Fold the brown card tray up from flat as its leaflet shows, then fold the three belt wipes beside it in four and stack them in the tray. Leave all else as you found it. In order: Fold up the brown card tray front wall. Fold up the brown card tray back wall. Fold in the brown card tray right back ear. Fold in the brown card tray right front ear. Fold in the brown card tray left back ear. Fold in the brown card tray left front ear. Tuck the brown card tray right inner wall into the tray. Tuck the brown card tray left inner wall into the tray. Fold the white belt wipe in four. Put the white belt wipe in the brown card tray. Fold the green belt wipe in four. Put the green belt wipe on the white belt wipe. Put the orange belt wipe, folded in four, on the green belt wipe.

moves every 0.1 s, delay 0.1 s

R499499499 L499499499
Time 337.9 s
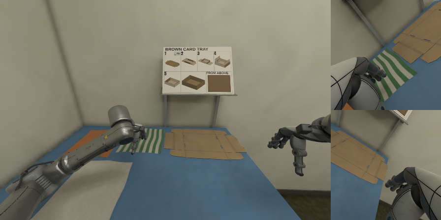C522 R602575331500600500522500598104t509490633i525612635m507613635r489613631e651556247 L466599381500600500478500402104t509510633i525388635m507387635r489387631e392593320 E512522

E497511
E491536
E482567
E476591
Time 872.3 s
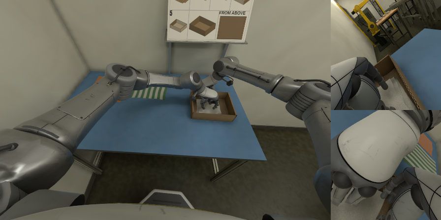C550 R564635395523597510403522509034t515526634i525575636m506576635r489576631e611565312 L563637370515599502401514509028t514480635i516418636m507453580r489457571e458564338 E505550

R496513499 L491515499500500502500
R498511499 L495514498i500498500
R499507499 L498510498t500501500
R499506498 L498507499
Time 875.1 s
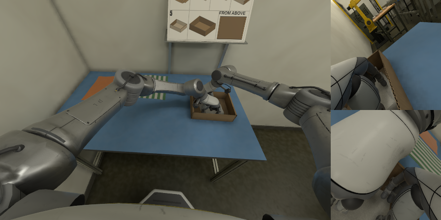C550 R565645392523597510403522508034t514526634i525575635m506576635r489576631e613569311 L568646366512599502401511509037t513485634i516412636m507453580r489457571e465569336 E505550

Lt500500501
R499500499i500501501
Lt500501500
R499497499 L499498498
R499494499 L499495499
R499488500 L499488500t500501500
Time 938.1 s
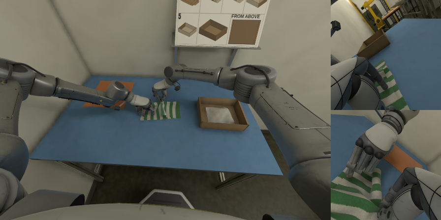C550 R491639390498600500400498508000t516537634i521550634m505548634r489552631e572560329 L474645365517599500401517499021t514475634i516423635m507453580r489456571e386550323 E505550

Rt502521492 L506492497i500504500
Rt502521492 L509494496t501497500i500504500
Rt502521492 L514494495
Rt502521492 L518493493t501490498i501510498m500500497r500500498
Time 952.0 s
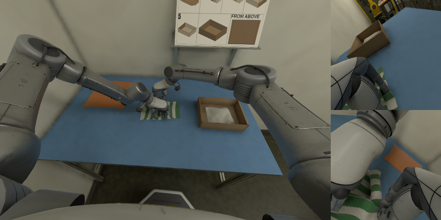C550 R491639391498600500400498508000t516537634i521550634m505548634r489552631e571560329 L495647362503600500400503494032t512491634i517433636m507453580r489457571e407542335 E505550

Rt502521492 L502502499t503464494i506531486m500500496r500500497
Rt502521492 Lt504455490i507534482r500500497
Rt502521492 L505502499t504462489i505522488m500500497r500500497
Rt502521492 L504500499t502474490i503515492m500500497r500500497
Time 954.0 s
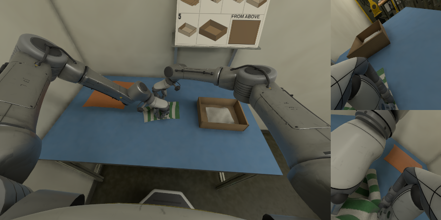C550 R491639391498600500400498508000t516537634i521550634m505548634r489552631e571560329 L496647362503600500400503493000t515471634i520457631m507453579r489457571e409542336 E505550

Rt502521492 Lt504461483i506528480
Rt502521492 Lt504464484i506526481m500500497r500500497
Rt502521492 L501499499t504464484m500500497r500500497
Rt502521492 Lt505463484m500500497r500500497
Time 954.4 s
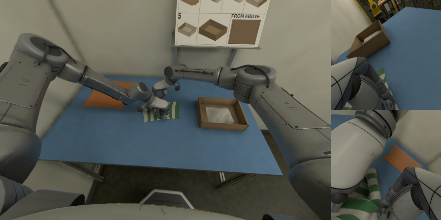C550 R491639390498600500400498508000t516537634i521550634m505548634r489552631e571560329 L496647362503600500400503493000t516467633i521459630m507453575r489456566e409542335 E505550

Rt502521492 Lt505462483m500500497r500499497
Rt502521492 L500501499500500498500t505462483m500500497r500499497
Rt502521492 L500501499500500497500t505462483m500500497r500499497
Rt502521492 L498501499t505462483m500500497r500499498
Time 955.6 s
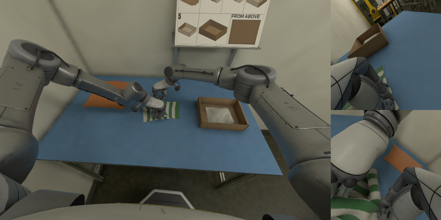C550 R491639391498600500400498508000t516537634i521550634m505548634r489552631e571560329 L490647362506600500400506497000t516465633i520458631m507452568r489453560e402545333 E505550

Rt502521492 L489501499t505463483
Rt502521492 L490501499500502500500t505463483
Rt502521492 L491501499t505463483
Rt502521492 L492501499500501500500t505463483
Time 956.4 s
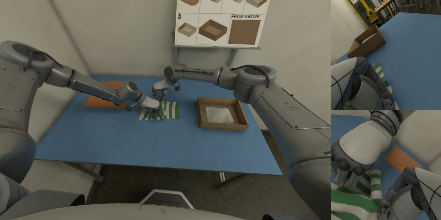C550 R491639391498600500400498508000t516537634i521550634m505548634r489552631e571560329 L485647362506600500400506500000t516465633i520458631m507452568r489453560e398545331 E505550

Rt502521492 Lt505463483
Rt502521492 L499499499t505463483
Rt502521492 L499494499t505463483
Rt502521492 L503488499t505462483
Rt502521492 L512484497500498502500t505462483
Rt502521492 L517485496500496503500t505462483
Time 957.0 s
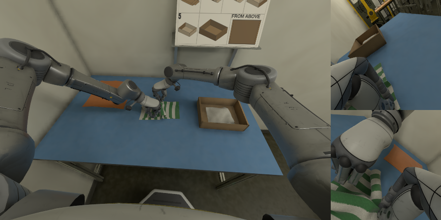C550 R491639390498600500400498508000t516537634i521550634m505548634r489552631e572560329 L486644362505600500400505500000t516466634i520458631m507452568r489453560e400540331 E505550

Rt502521492 L517488497500496503500t505462483
Rt502521492 L512493498500497502500t507465484i505521485m500499499r500500499
Rt502521492 Lt505473489i503513491m500499497r500499498
Rt502521492 Lt504481493i502505496r500499498
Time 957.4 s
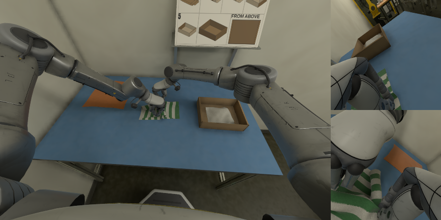C550 R491639391498600500400498508000t516537634i521550634m505548634r489552631e571560329 L491640361502600500400502495000t516466634i520458631m507451567r489453560e405535333 E505550

Rt502521492 Lt502491497i501497500m500499497r500499498
Rt502521492 Lt500501500i500490503
Rt502521492 L501499498i500490503m500499500
Rt502521492 Lt498510502i499480506m500504508r500501502
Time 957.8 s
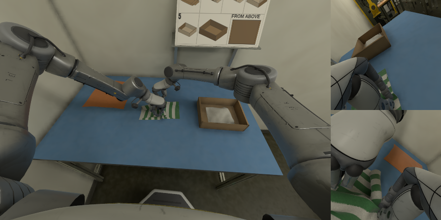C550 R491639390498600500400498508000t516537634i521550634m505548634r489552631e571560329 L491640361502600500400502495000t516464633i520449633m507450564r489453558e405535333 E505550

Rt502521492 Lt496520504i500464506m499503533r500508519
Rt502521492 Lt494534502i503459503m498474561r499493556
Rt502521492 Lt495534498i505464498m500436559r497450569
Rt502521492 Lm501438534r499431549
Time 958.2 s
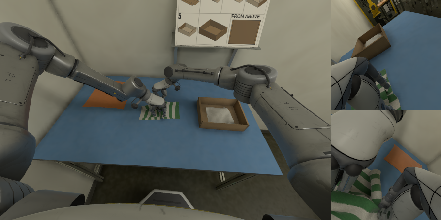C550 R491639390498600500400498508000t516537634i521550634m505548634r489552631e571560329 L491640361502600500400502495053t511493637i521407639m505441617r488457600e405535333 E505550

Rt502521492 Lt498513497i503485496m501463507r501447516
Rt502521492 Lm501487499r501475499
Rt502521492 Lr501490498
Rt502521492 Lt501495501i500499500m500503500r500501499
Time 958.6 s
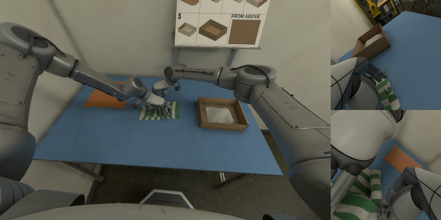C550 R491639390498600500400498508000t516537634i521550634m505548634r489552631e571560329 L491640361502600500400502495104t509511633i525391636m507388635r488390632e405535333 E505550

Rt502521492 Lt501491501i500503500m500509500r500507500
Rt502521492 L501500499t502488501i500507500m500511500r500511500
Rt502521492 Lt502489500i500509499m500511500r500510500
Rt502521492 Lt502490500i500509499m500510500r500510500
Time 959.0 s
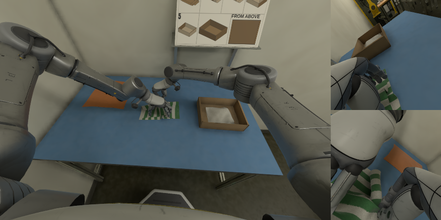C550 R491639390498600500400498508000t516537634i521550634m505548634r489552631e571560329 L491640361502600500400502495086t510500634i525396636m507398635r489398631e405535333 E505550

Rt502521492 Lt502490500i500510500m500511500r500510500
Rt502521492 Lt502490500i500510500m500511500r500511500
Rt502521492 Lt501491500i500511500m500505500r500505500
Rt502521492 Lt501497500i500505500m500505500r500505500
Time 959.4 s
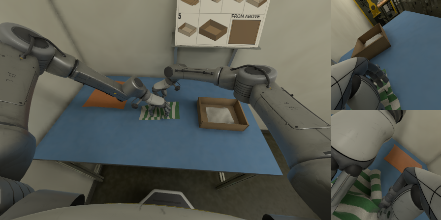C550 R491639390498600500400498508000t516537634i521550634m505548634r489552631e571560329 L491640361502600500400502495060t512487634i525409635m507412635r489412631e405535333 E505550

Rt502521492 Lt500498500i500504500
Rt502521492 Lt500495500i500503500
Rt502521492 Lt500501500i500501500
Rt502521492 Lt500501500
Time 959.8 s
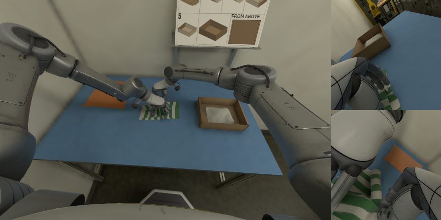C550 R491639390498600500400498508000t516537634i521550634m505548634r489552631e571560329 L491640361502600500400502495051t513482634i525415635m507415635r489415631e405535333 E505550

Rt502521492 L501500499t500501500i500499500
Rt502521492 Li500501500
Rt502521492 L501501499i500501500
Rt502521492 L500501499
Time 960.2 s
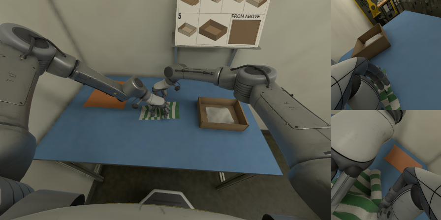C550 R491639390498600500400498508000t516537634i521550634m505548634r489552631e571560329 L491641361502600500400502495052t513483634i525415635m507415635r489415631e405536334 E505550

Rt502521492 L500501499
Rt502521492 L501501499
Rt502521492 L501501499
Rt502521492 L501501499
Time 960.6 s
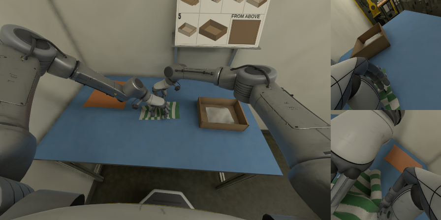C550 R491639390498600500400498508000t516537634i521550634m505548634r489552631e571560329 L491641361502600500400502495052t513483634i525416635m507415635r489415631e405537334 E505550

Rt502521492 L500501499
Rt502521492 L500501499
Rt502521492
Rt502521492 L501500498
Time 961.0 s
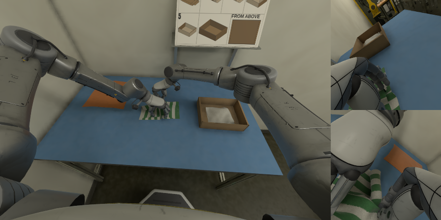C550 R491639390498600500400498508000t516537634i521550634m505548634r489552631e571560329 L491642361502600500400502495052t513483634i525416635m507415635r489415631e405537334 E505550

Rt502521492
Rt502521492
Rt502521492
Rt502521492
Rt502521492 L500500500501498500500
Rt502521492 L499501501504492500500
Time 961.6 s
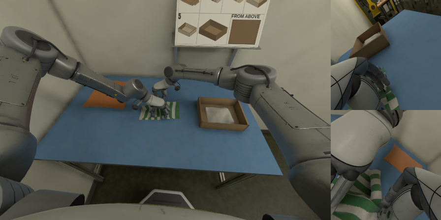C550 R491639390498600500400498508000t516537634i521550634m505548634r489552631e571560329 L491642361502600500400502494052t513483634i525416635m507415635r489415631e405537334 E505550

Rt502521492 L499503501506490500500
Rt502521492 L500505499504494500500
Rt502521492 L501507499
Rt502521492 L501507499
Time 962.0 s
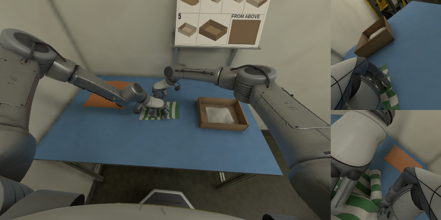C550 R491639391498600500400498508000t516537634i521550634m505548634r489552631e571560329 L491645362502600506401503484052t513483634i525416635m507415635r489415631e403539333 E505550

Rt502521492 L501505499
Rt502521492 L501503499
Rt502521492 L500502499
Rt502521492 L500501499
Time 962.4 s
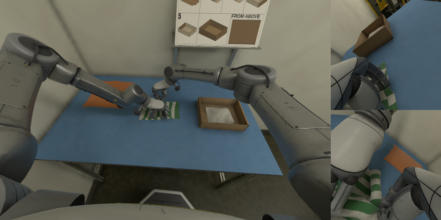C550 R491639390498600500400498508000t516537634i521550634m505548634r489552631e571560329 L491647362502600506401503484052t513483634i525416635m507415635r489415631e403541333 E505550

Rt502521492 L500502499
Rt502521492
Rt502521492
Rt502521492
Rt502521492
Rt502521492 Lt500497500i500503500m500502501r500503500
Rt502521492 L501501499t501495500i500505500m500504500r500505500
Rt502521492 L502502499i500505500m500505500r500505500
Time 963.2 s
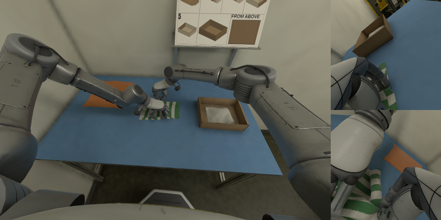C550 R491639391498600500400498508000t516537634i521550634m505548634r489552631e571560329 L491647362502600506401503484049t513482634i525418635m507416635r489417631e403541333 E505550

Rt502521492 L503502499t501495500i500505500m500505500r500505500
Rt502521492 L503502499i500505500m500505500r500505500
Rt502521492 L503502499i500505500m500505500r500505500
Rt502521492 L503502500t501494500i500505500m500505500r500505500
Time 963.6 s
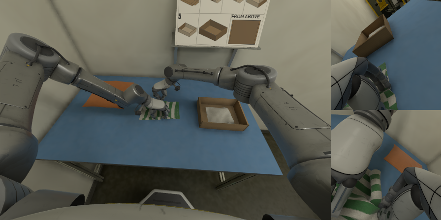C550 R491639391498600500400498508000t516537634i521550634m505548634r489552631e571560329 L492647362502600506401503484044t513482634i525424636m506421635r489424632e404541334 E505550

Rt502521492 L503502500i500505500m500504500r500505500
Rt502521492 L503502499t501493500i500506500m500504501r500505500
Rt502521492 L503502499500500499500t501492500i500506500m500504501r500506500
Rt502521492 L503502499t501492499i500507499m500505500r500506500
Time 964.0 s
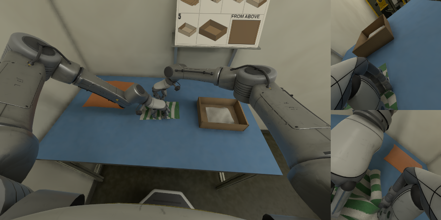C550 R491639391498600500400498508000t516537634i521550634m505548634r489552631e571560329 L493647362502600506401503484036t514480635i525430636m506426636r489430632e405541334 E505550

Rt502521492 L503503499t501491500i500507500m500505500r500506500
Rt502521492 L504503499i500506500m500506500r500506500
Rt502521492 L504503499t502491499i500505500m500505500r500506499
Rt502521492 L504503500500500499500t501494499i500506500m500506500r500506499
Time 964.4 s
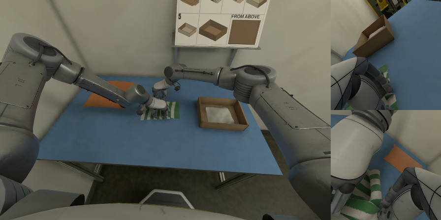C550 R491639391498600500400498508000t516537634i521550634m505548634r489552631e571560329 L494646363502600506401503484030t513480635i525438636m506431636r489437632e406541335 E505550

Rt502521492 L504503500i500506500m500506500r500506500
Rt502521492 L503503499i500506500m500505500r500505500
Rt502521492 L503503499500500499500i500507499m500506500r500506500
Rt502521492 L503503499i500506499m500506500r500506499
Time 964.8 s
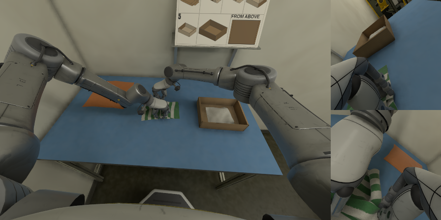C550 R491639391498600500400498508000t516537634i521550634m505548634r489552631e571560329 L495646363503600506401504484022t514480635i525445636m507437636r489443632e406542335 E505550

Rt502521492 L503503499m500506500r500506499
Rt502521492 L503503499500500499500m500503499
Rt502521492 L503503499t502480496i498506498m500504498
Rt502521492 L502503499t504465490i496513494m499507496
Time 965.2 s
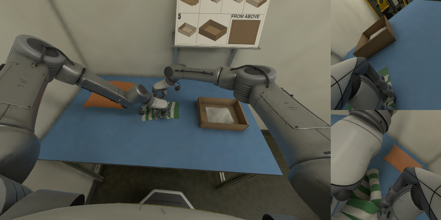C550 R491639391498600500400498508000t516537634i521550634m505548634r489552631e571560329 L496647363503600507401504484016t514478635i525450634m507442635r489448631e407542335 E505550

Rt502521492 L503503499t506453482i494519490m499511495
Rt502521492 L502502499500500499500t504463484
Rt502521492 Lt504463484i495518490
Rt502521492 Lt505462484m500508497
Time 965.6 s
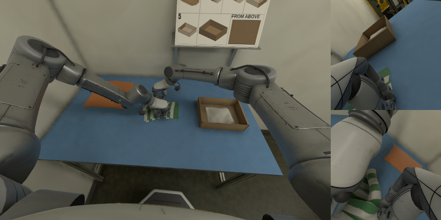C550 R491639391498600500400498508000t516537634i521550634m505548634r489552631e571560329 L497647363504600507401505484001t516467633i524452634m506447633r489448631e407543335 E505550

Rt502521492 Lt505462483m500509496
Rt502521492 Lt505461483m500510496
Rt502521492 Lt505461483
Rt502521492 Lt505461483r500501500
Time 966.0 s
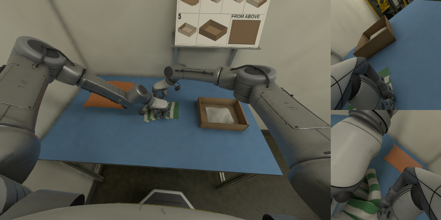C550 R491639391498600500400498508000t516537634i521550634m505548634r489552631e571560329 L497647363504600507401505484000t516466633i524451634m508448634r489448631e407543335 E505550

Rt502521492 Lt505460482m497510495
R502497498t502521492 L501500498499501500500t505460482
R504493498501500502500t502521492 L501495497499504500500t505460482
R506488498502500503500t502521492 L500489497499507501500t505461482
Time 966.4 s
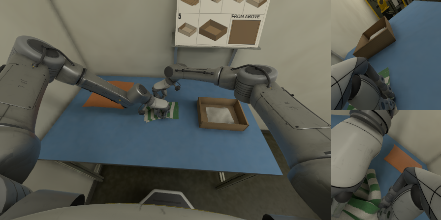C550 R491638390497600501400497508000t516537634i521550634m505548634r489552631e573559329 L497646362504600506401505487000t516465634i524450634m504448634r489449631e407543335 E505550

R507483497503500504500t502521492 L498482496499510502500t505461482
R508480496504501505500t502521492 L497478496499512503500t505461482
R508480496503501506500t502521492 L498478496499512503500t505461482
R508481497502500506500t502521492 L499478496499510503500t505461482
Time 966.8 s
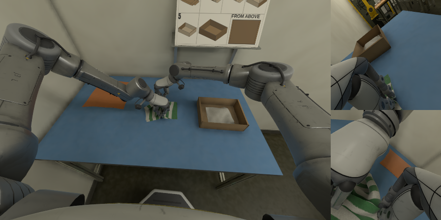C550 R494630390490599506401490509000t516537634i521550634m505547634r489552631e582556327 L495638361502600504400502503000t516465634i524450634m504447634r489449631e408534335 E505550

R507481498501500505500t502522492e512498497 L501478496499506504500t505461482
R506480497500500505500t502522492e510496498 L502478496500503504500t505462481
R505480496500500506500t502521492 L503478495500501505500t505462481
R505480496501500506500t502521492 L503478495500500505500t505462481
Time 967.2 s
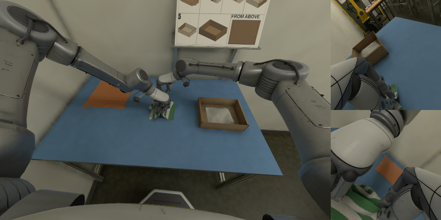C550 R496622389483598507402482509000t516537634i521550634m505545633r489552631e589554326 L496629360496600504400496509000t516464634i524450634m504447634r489449631e413522334 E505550

R505479496501500506500t502522492 L504477496500500505500t505462482
R505480496500500506500t502522492 L504478495500500505500t505462482
R504481496500500506500t502522492 L504479495500500505500t505462482
R505481497500500506500t502522492 L504479496501500504500t505462481
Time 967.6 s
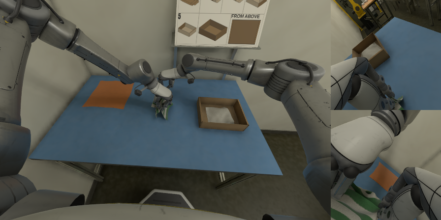C550 R497614388474596508404474509000t516537634i521550634m505545632r489552631e595553323 L497620358489599504401489509000t516464634i524450634m504447634r489449631e419510332 E505550

R505480496500499506500t502522492e509500496 L504478496501500504500t505462481
R504482497500500505500t502522492 L503480495500500504500t505462482
R502486497500500504500t502522492 L502484496500500504500t505462482
R502491498t502522492 L501490498t505462482
